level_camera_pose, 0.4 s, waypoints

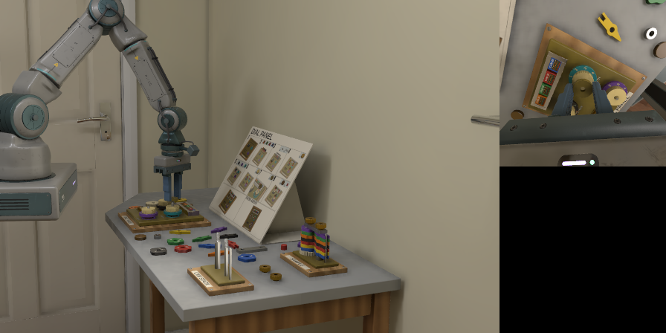R -219 426 1884, 0 100 0, -59 -1 -81, 30. Base. Camera 513, 0 18 98, 100 -1 0
R445607721500600500441499419030 B500500500

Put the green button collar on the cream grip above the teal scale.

R445609721500600500441499419020
